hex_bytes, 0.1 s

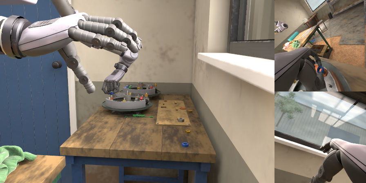R -45 36 427, 72 67 18, 69 -68 -25, 96, tips 15 -12 123, 26 105 124, 5 106 125, -16 106 122, -40 102 103. L -138 270 1324, -1 100 0, 70 1 72, 9, tips 15 -29 108, 22 -61 109, 5 -45 63, -12 -42 56, -28 -40 52. Base. Camera 346, 0 19 98, 100 0 0

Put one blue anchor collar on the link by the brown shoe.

8008008008008008000008008008008008008008008008008008008008008008008027FE828800800800FFF800800800800800800800800800800800800800800800800800800
